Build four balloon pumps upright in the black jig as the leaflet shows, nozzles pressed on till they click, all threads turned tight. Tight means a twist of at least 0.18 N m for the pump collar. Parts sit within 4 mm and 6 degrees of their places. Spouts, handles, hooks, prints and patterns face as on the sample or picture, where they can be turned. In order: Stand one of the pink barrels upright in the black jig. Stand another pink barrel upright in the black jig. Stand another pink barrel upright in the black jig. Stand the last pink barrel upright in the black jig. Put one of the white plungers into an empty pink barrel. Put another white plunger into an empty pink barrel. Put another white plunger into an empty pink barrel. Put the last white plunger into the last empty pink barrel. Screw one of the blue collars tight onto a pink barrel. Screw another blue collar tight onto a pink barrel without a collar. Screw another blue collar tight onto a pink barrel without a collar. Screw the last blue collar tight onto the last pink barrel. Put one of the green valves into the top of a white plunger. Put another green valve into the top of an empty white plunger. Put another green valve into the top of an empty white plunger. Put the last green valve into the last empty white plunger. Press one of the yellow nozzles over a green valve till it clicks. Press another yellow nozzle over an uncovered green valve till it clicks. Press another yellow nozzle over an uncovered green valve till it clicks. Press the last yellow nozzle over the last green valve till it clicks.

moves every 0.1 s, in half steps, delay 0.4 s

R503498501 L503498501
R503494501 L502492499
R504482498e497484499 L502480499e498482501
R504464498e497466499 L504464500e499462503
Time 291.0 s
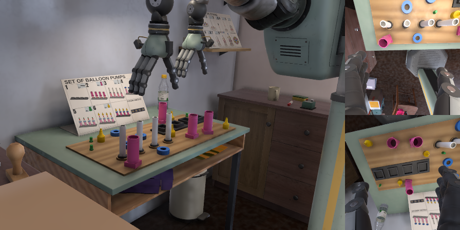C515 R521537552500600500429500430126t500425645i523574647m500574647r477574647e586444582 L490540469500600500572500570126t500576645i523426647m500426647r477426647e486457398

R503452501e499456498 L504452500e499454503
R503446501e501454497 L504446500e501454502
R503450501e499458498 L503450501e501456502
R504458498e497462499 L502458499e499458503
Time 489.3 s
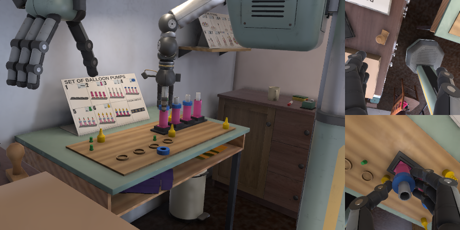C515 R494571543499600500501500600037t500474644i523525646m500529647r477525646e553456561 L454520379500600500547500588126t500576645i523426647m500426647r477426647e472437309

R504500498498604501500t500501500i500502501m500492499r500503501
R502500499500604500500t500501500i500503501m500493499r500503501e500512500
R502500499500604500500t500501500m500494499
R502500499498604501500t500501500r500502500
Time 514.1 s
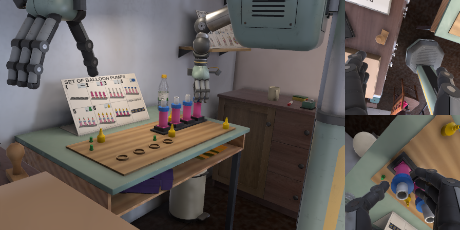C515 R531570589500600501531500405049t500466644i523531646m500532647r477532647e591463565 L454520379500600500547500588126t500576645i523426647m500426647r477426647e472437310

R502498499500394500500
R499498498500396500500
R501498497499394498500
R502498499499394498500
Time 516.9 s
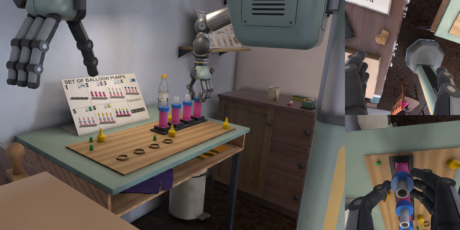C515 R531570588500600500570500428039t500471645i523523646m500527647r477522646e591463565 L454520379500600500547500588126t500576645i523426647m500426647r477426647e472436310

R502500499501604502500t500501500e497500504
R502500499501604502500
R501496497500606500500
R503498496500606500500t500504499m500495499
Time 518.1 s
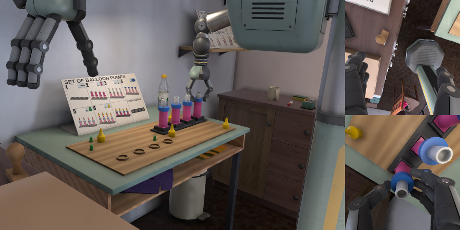C515 R531570588500600500400500505038t500471645i523522646m500527647r477522646e593467565 L454520379500600500547500588126t500576645i523426647m500426647r477426647e472437310

R502500499500604500500t500502500
R502498499500594500500t500501500m500498500e498500501
R501498497500574500500t500499500i500499500m500501500r500499500
R501498497500546500500i500500499r500500499
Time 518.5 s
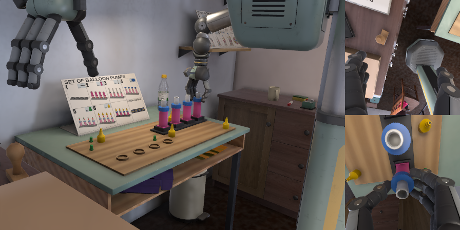C515 R531571588500600501442499582038t500471645i523523646m500527647r477522646e593468564 L454520379500600500547500588126t500576645i523426647m500426647r477426647e472437310

R501498497500518500500t500499500i500501500m500501500r500501500
Rt500499500i500502500m500501500r500502500
Rt500498500i500503501m500502500r500503501
Rt500495500i500506500m500504500r500506500
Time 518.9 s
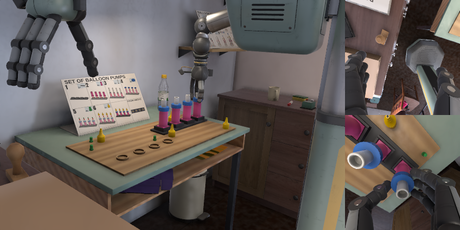C515 R531571588500600501492499600040t500470645i523523646m500528647r477522646e593468565 L454520379500600500547500588126t500576645i523426647m500426647r477426647e472438309

Rt500496500i500507500r500508500
R502498499500482500500t500498500i500506500r500507500
R502498499500456500500
R503498501500432500500m500499500
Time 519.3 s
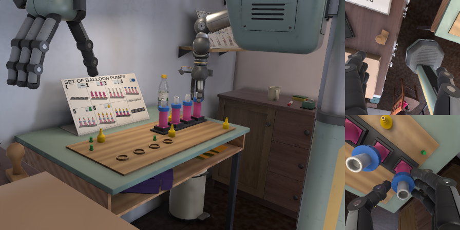C515 R531571588500600501496499600043t500469645i523525646m500530647r477524646e593468565 L454520379500600500547500588126t500576645i523426647m500426647r477426647e472438309

R503498501500410500500m500499500
R500498500500398500500e494492501
R499498498500396500500
R501498497500396500500
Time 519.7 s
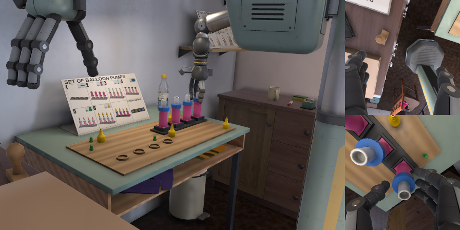C515 R531571588500600501474499597048t500467645i523531646m500533647r477531646e593468565 L454520379500600500547500588126t500576645i523426647m500426647r477426647e472438309

R502498499499394498500
R502498499499392498500
R502498499498394501500
R502498499498394501500e493492504
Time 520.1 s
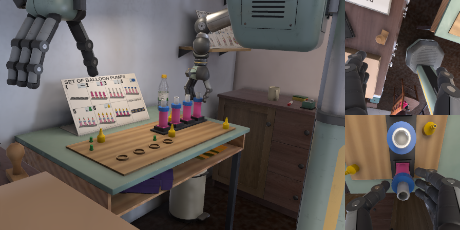C515 R531571588500600501415499552048t500467645i523531646m500532647r477531646e593467565 L454520379500600500547500588126t500576645i523426647m500426647r477426647e472437310

R502498499500394500500
R500496500500396500500
R502498499500396500500
R501500497500394500500
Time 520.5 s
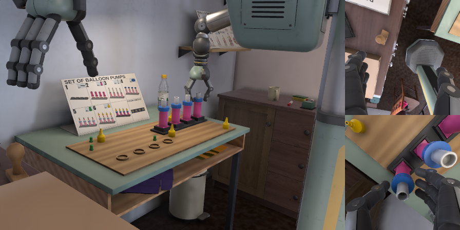C515 R531571588500600500407500464048t500467645i523531646m500532647r477531646e592466565 L454520379500600500547500588126t500576645i523426647m500426647r477426647e472437309

R502500499500396500500
R502498499500396500500e492490502
R502498499502396499500
R499498498502394499500
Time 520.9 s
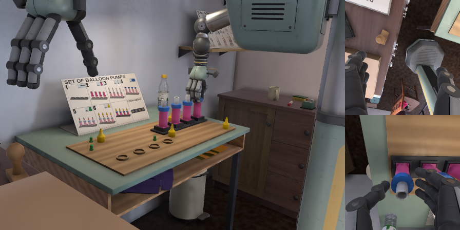C515 R531571588500600500452500412048t500467645i523531646m500532647r477531646e592465565 L454520379500600500547500588126t500576645i523426647m500426647r477426647e472437309

R501498497499394498500
R501496497499396498500
R502498499500396500500
R502498499500396500500
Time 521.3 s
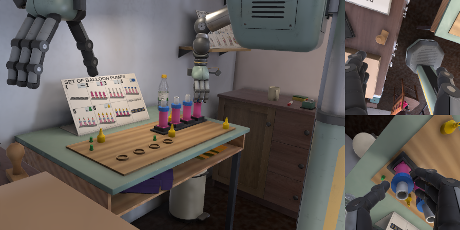C515 R531571589500600501529500404048t500467645i523531646m500532647r477531646e591464565 L454520379500600500547500588126t500576645i523426647m500426647r477426647e472437310

R502498499500394500500e493490504
R501498497500396500500
R499498498500396500500
R502498499499394498500
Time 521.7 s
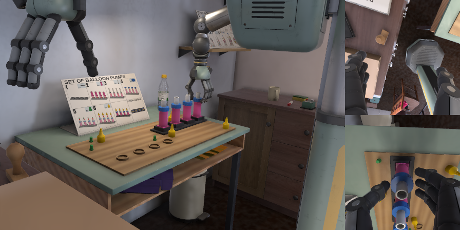C515 R531571589501600501589500454048t500467645i523531646m500532647r477532646e591463565 L454520379500600500547500588126t500576645i523426647m500426647r477426647e472437310

R502498499499394498500
R502498499500406500500t500504500i500497500m500496500r500497500
R502498499500424500500t500505500i500496500m500495500r500496500e497492499
R502498499500452500500t500505500i500496500m500495500
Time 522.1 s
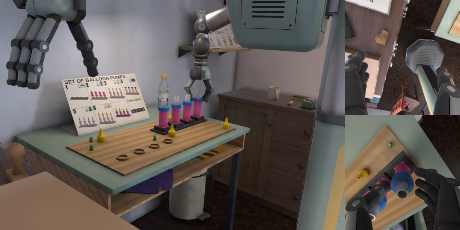C515 R531571588500600501595499532048t500467645i523531646m500532647r477532646e591462565 L454520379500600500547500588126t500576645i523426647m500426647r477426647e472437310

R499498498500478500500t500504500i500496500m500496500r500496500
Rt500505499i500498500r500498500
R502498499t500511497i500496499m500494498r500496499
Rt500516495i500493499m500491498r500494499
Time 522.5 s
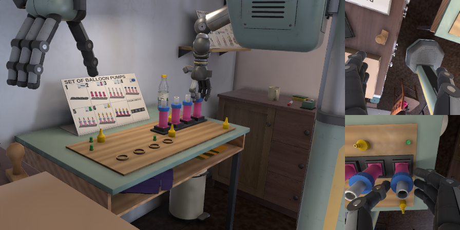C515 R531571589500600501557499582041t500470645i523529646m500529647r477529646e590461565 L454520379500600500547500588126t500576645i523426647m500426647r477426647e472437310

Rt500513496i500495499
Rt500510497i500496499r500496499
R501498497500506500500t500505499i500499500m500489498r500499500
R501498497500528500500t500503500i500501501m500491499r500501501
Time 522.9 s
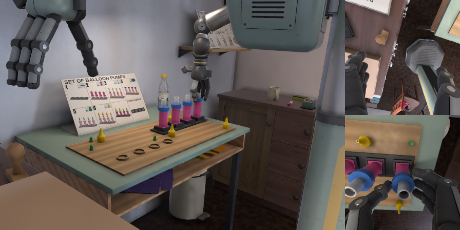C515 R531571589500600501552499585037t500474644i523525646m500529647r477525646e590461565 L454520379500600500547500588126t500576645i523426647m500426647r477426647e472437310

R501498497501552502500t500501500i500502501m500492499r500503501
R503498496501578502500t500501500
R503498496499598503500t500501500i500502500m500493499
R502500499499606503500t500501500i500502500m500494499r500502500e500502500
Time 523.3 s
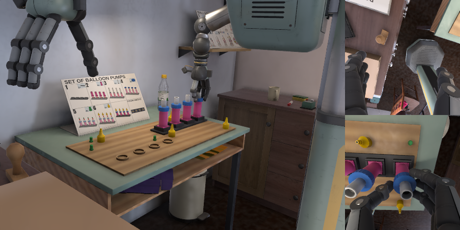C515 R531571588500600501556499583037t500476644i523521645m500530647r477521645e590461565 L454520379500600500547500588126t500576645i523426647m500426647r477426647e472437310

R502500499501604502500t500501500m500495499
R499500498500604500500t500501500
R501500497500606500500i500501500
R502498499501606502500
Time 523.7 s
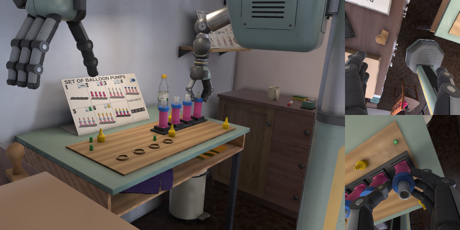C515 R531571588500600501594500533038t500473645i523523646m500529647r477524646e591462565 L454520379500600500547500588126t500576645i523426647m500426647r477426647e472437310

R504498498501606502500t500503499m500494499
R502500499501604502500e495500503
R502500499501604502500t500504499i500499500
R499498498501606502500t500505499r500499500
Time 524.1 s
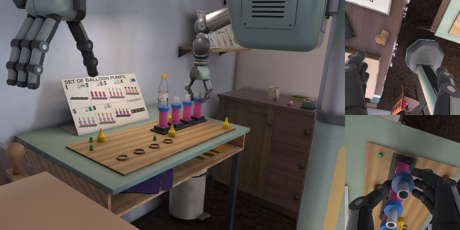C515 R531571588500600501590501456038t500472645i523525646m500528647r477525646e591463565 L454520379500600500547500588126t500576645i523426647m500426647r477426647e472437310

R501498497500608500500
R502498499501606502500i500499500
R502500499501606502500
R502500499501606502500t500504499m500495499
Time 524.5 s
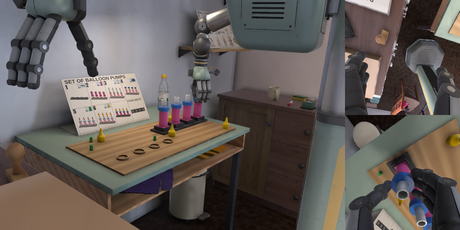C515 R531571588500600502531502405038t500472645i523525646m500528647r477525646e592464565 L454520379500600500547500588126t500576645i523426647m500426647r477426647e472437310

R501498497501604502500e496500500
R501500497501606502500t500503499i500501500r500501500
R500500500501606502500m500496499
R502500499500604500500
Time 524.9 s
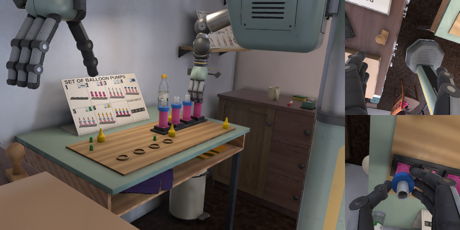C515 R531571588500600502454502411038t500472645i523524646m500528647r477524646e592465565 L454520379500600500547500588126t500576645i523426647m500426647r477426647e472437310

R502498499500604500500m500495499
R502498499501606502500t500505499i500499500m500494499r500499500
R502498499501606502500t500506499m500493499e498500501
R502498499501604502500i500498500r500498500
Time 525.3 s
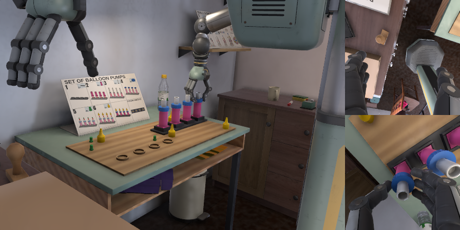C515 R531571588501600501402501482038t500472645i523524646m500528647r477525646e592466565 L454520379500600500547500588126t500576645i523426647m500426647r477426647e472436310

R501498497501606502500i500499500m500494499r500499500
R501498497501604502500t500504499
R502498499501604502500t500502499i500501500m500496499r500501500
R502498499500588500500t500501500m500498500
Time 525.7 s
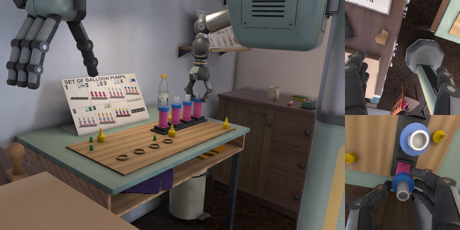C515 R531571588501600501413500550038t500473645i523524646m500528647r477524646e592467565 L454520379500600500547500588126t500576645i523426647m500426647r477426647e472437310

R501498497500568500500t500499500m500501500e492498502
R501498497500538500500
Rt500499500i500501500m500501500r500501500
Rt500499500i500502500m500501500r500502500
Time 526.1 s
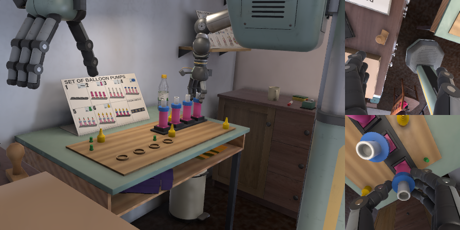C515 R531571588500600501473499596038t500473645i523523646m500529647r477524646e593468564 L454520379500600500547500588126t500576645i523426647m500426647r477426647e472437310

Rt500497500i500504500m500503500r500504500
Rt500495500i500507500m500504500r500506500
R502498499501498502500t500495500
R500498500500478500500m500501499
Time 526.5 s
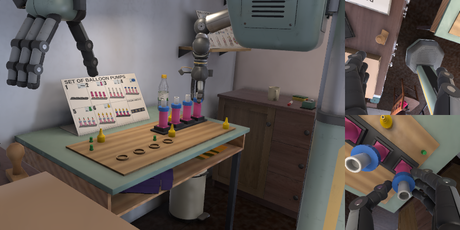C515 R531571588501600501496499600041t500472645i523525646m500530647r477525646e592468565 L454520379500600500547500588126t500576645i523426647m500426647r477426647e472437310

R500498500500450500500m500499499r500502500
R499498498500424500500
R502498499500406500500m500499500
R502498499500400500500r500501501
R502498499497396499500
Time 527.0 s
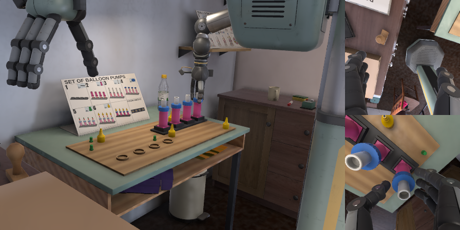C515 R531571588500600501484499599049t500467645i523531646m500533647r477531646e593468565 L454520379500600500547500588126t500576645i523426647m500426647r477426647e472437310

R502498499497398499500e490492503
R499500498500398500500
R499498498500398500500
R504498498499396498500
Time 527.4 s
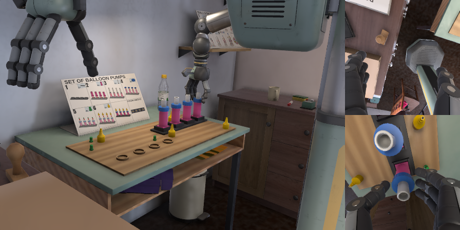C515 R531571588500600501430499571048t500467645i523531646m500532646r477532646e593467565 L454520379500600500547500588126t500576645i523426647m500426647r477426647e472437310

R502498499500398500500
R500498500500400500500
R502498499499398498500
R502498499497396499500e488492504
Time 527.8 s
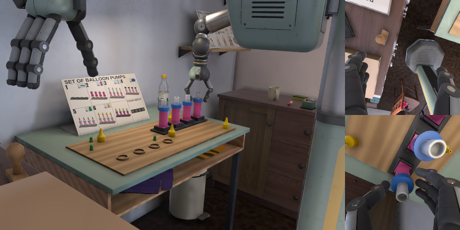C515 R530571588500600500400500501048t500467645i523531646m500532647r477532647e592466565 L454520379500600500547500588126t500576645i523426647m500426647r477426647e472437310

R502498499497396499500
R499496498500396500500
R501498497500398500500
R502498499500398500500
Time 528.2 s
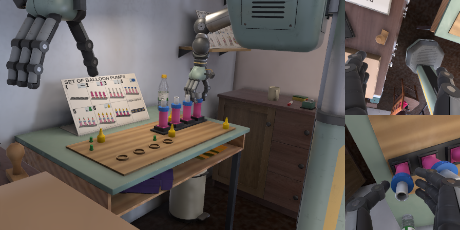C515 R531571588501600500428501431048t500467645i523531646m500532647r477532647e591466565 L454520379500600500547500588126t500576645i523426647m500426647r477426647e472437310

R502498499500400500500e494490501
R501498497499398498500
R499498498497398499500
R500500500498398501500t500502500i500499500m500499500r500498500
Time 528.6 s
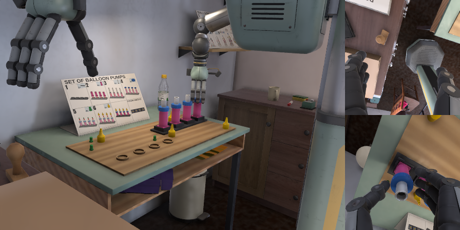C515 R531571588501600500499500400048t500467645i523531646m500532647r477532647e591465565 L454520379500600500547500588126t500576645i523426647m500426647r477426647e472437309

R502498499500412500500t500505500i500496500m500495500r500494500
R504498498500430500500
R502498499500460500500t500505500i500496500m500495500r500495500
R502498499500488500500t500503499i500499500m500499500r500498499
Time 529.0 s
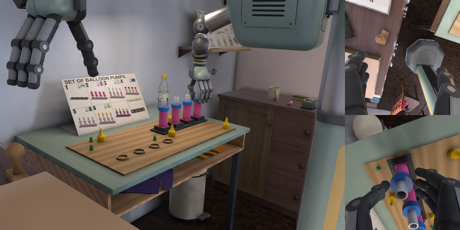C515 R530571588502600500569499427048t500467645i523531646m500532647r477532647e590463565 L454520379500600500547500588126t500576645i523426647m500426647r477426647e472436310

R501498497500498500500t500508498i500497499m500496499r500496499
Rt500514496i500494499m500493498r500493498
Rt500515496i500493499m500491498
Ri500494499m500489498r500494499
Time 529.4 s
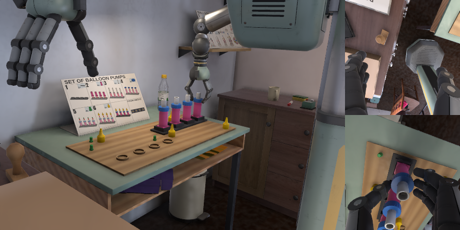C515 R531571588501600501596499471040t500471645i523528646m500528647r477527647e590463565 L454520379500600500547500588126t500576645i523426647m500426647r477426647e472437310

R502498499500516500500t500509498m500490499
R501498497500542500500t500505499i500500501m500491498r500499500
R501498497503568501500t500502500i500502501m500492499r500501501
R502498499503590501500t500501500i500503501m500493499r500502501e498498501
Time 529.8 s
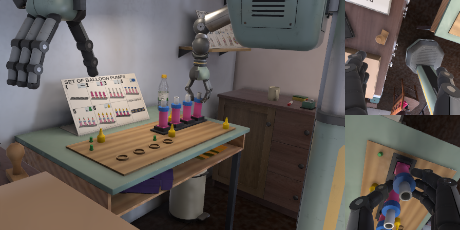C515 R531571588501600501596499472037t500476644i523523645m500530647r477521645e590463565 L454520379500600500547500588126t500576645i523426647m500426647r477426647e472437310

R501498497501600502500t500501500
R499498498501604502500t500501500i500503500m500494499
R501500497502604499500t500501500m500495499r500501500
R501500497502602499500t500501500r500502500
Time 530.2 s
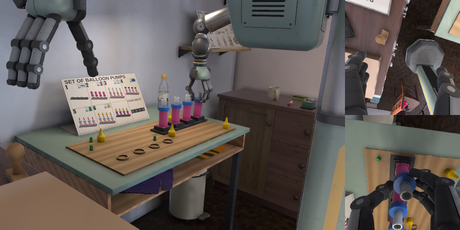C515 R531571588501600501578500438037t500475644i523522646m500530647r477521646e590463565 L454520379500600500547500588126t500576645i523426647m500426647r477426647e472437310

R502500499503602501500t500501500
R502500499503604501500t500501500
R502498499501604502500e496502502
R502498499501602502500i500501501m500497500
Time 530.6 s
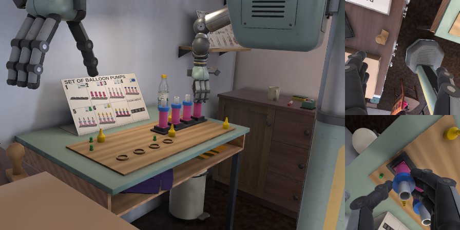C515 R531571588501600501521500402038t500474645i523524646m500529647r477522646e590464565 L454520379500600500547500588126t500576645i523426647m500426647r477426647e472437310

R501498497503602501500
R501500497502602499500
R502500499500604500500t500501499
R502500499501604502500e498500501
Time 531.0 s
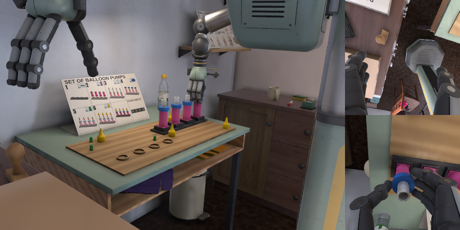C515 R531571588501600501437501422039t500472645i523525646m500529647r477524646e591465565 L454520379500600500547500588126t500576645i523426647m500426647r477426647e472437310

R502498499503602501500
R502498499503602501500
R502500499502602499500t500503499i500499499m500496499r500499500
R502498499502602499500t500504499m500495499
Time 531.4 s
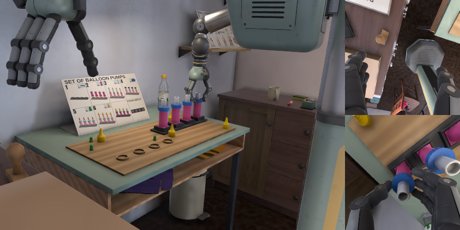C515 R531571588502600500401502490039t500472645i523526647m500529647r477524646e591466565 L454520379500600500547500588126t500576645i523426647m500426647r477426647e472437310

R501498497503604501500t500505499i500498499
R501498497501604502500r500499500
R501498497501592502500t500502500i500499500m500498500e500498500
R501498497502574499500t500499500i500501500m500499500r500501500
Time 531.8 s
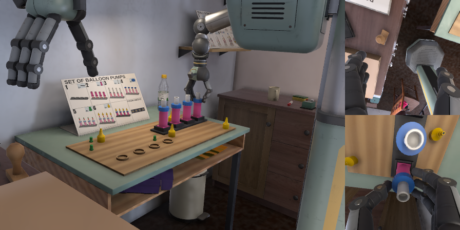C515 R531571588502600500416501554039t500472645i523526647m500528647r477524646e591467565 L454520379500600500547500588126t500576645i523426647m500426647r477426647e472437309

R501498497500548500500m500501500
R502498499500522500500t500498500i500502500r500502500
R502498499t500498500i500503500m500501500r500502500
Rt500498500i500503500m500502500r500503500
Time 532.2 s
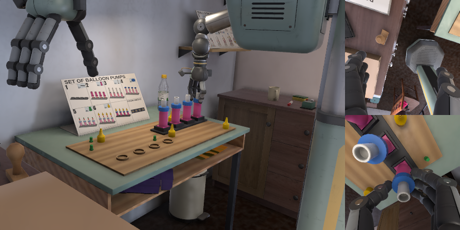C515 R531571588501600500477500597038t500473645i523524646m500529647r477523646e592468565 L454520379500600500547500588126t500576645i523426647m500426647r477426647e472437309

Rt500496500i500505500m500504500r500505500
Rt500496500
R502498499500482500500r500504500
R502498499500458500500m500500499r500504500
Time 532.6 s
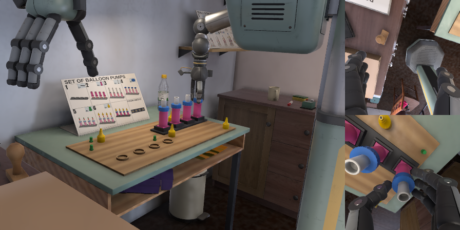C515 R531571588501600500499500600041t500471645i523526646m500530647r477525646e592468565 L454520379500600500547500588126t500576645i523426647m500426647r477426647e472437309

R502498499498432501500i500501501m500499500
R502498499498412501500m500499500
R503498501498404501500
R502498499498400501500e494490501
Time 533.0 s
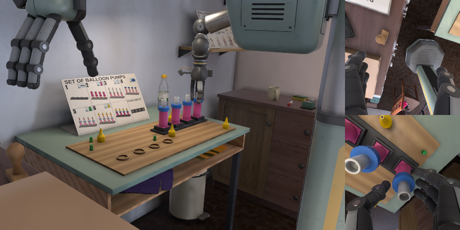C515 R531571588502600500489500599048t500467645i523531646m500533647r477530647e592468565 L454520379500600500547500588126t500576645i523426647m500426647r477426647e472437310

R502498499500398500500
R500498500500400500500
R501500497497398499500
R501498497497400499500
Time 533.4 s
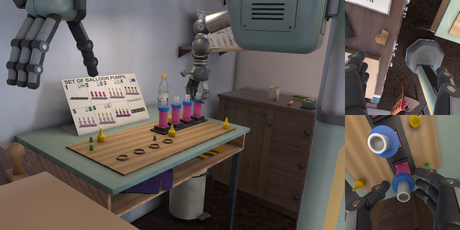C515 R531571588501600500437501578048t500467645i523532647m500532647r477532647e592468565 L454520379500600500547500588126t500576645i523426647m500426647r477426647e472437310

R502498499498398501500
R502496499498398501500
R502498499500396500500
R501498497500398500500e490488503
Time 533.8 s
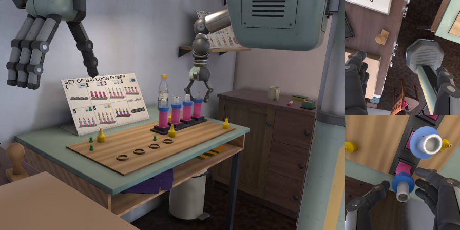C515 R531571588501600500401501512048t500467645i523532647m500532647r477532647e591467565 L454520379500600500547500588126t500576645i523426647m500426647r477426647e472437310

R501498497497400499500
R500498500497400499500
R502500499500400500500
R502498499498400501500t500501500i500499500
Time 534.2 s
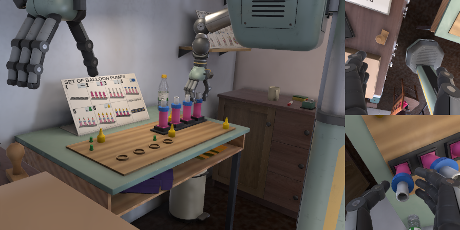C515 R531572588501600500428501431048t500467645i523532647m500532647r477532647e591465565 L454520379500600500547500588126t500576645i523426647m500426647r477426647e472436310

R502496499498410501500t500504500i500495500m500496500r500496500
R499496498500426500500t500508500i500492500m500492500r500493500
R501498497500450500500t500510500i500490500m500490500r500490500
Rt500512500m500489500r500489500
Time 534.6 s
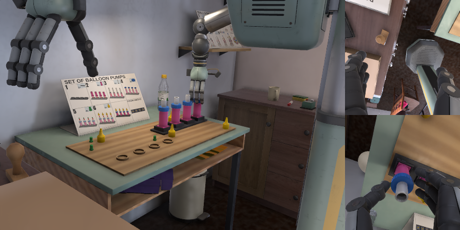C515 R531571588502600500486500401048t500467645i523532647m500532647r477532647e590464565 L454520379500600500547500588126t500576645i523426647m500426647r477426647e472436310

R502500499500496500500t500499500i500494500m500500499r500495500
Ri500495500m500500499r500495500
Rt500507498i500498499m500494498r500499499
Rt500515496i500496498m500491499r500496499
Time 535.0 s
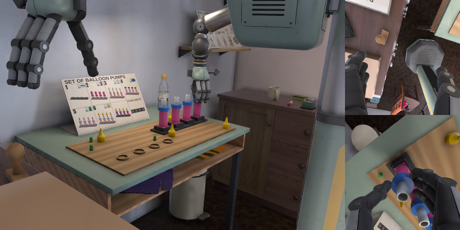C515 R531571588502600500540499409038t500471645i523525647m500528647r477526647e590464565 L454520379500600500547500588126t500576645i523426647m500426647r477426647e472436310

R501498497500516500500t500521494i500494498m500488498r500493498
R503498496500540500500t500520493i500494497m500487497r500492497
R501500497502566499500t500518494i500495498m500485496r500491497
R501500497502586499500t500516495i500497499r500492497e496498500
